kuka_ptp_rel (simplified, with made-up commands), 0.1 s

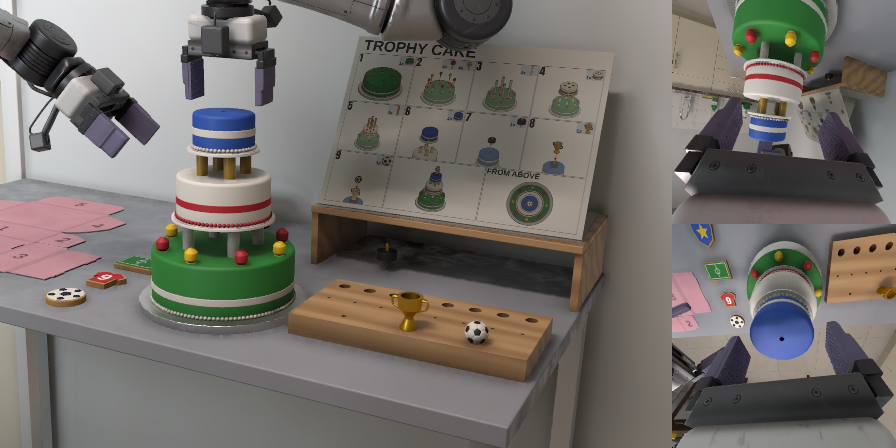R joints -18 14 -80 122 -19 -105 -69, 11 12 306, 5 -3 -100, -60 -80 0, 94. L joints -4 49 -64 109 77 -46 -92, 95 138 231, -38 -67 -64, 87 -49 0, 94. Torso joints 704. Base. Camera -1219 235 465, 92 -29 -26, -29 -96 4

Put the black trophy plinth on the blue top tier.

R: PTP_REL {A1 -2.05, A2 0.93, A3 0.35, A4 0.71, A5 -7.28, A6 -1.33, A7 -1.90}
R: GRIP(84.0)
L: PTP_REL {A1 0.03, A2 -0.13, A3 -0.02, A4 -0.13, A5 0.00, A6 0.00, A7 -0.05}
